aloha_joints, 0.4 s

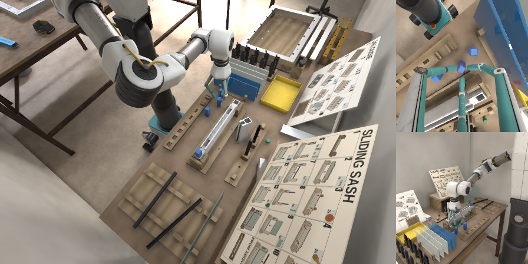R joints 66 25 -106 115 58 -77 75, 403 13 874, 0 0 -100, 93 37 0, 32, tips 0 -22 199, 19 11 199, -19 11 199. Torso joints 529. Base. Camera 668 -545 1590, -31 40 -86, 86 51 -7
[1.153, 0.430, -1.854, 2.001, 1.018, -1.350, 1.308, 0.18, 0.000, -0.022, 0.199, 0.019, 0.011, 0.199, -0.019, 0.011, 0.199, 0.529, 0.000, 0.000, 0.000]

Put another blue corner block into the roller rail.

[1.133, 0.420, -1.872, 1.968, 0.993, -1.326, 1.302, 0.18, 0.000, -0.022, 0.199, 0.020, 0.011, 0.199, -0.019, 0.011, 0.199, 0.528, 0.000, 0.000, 0.000]
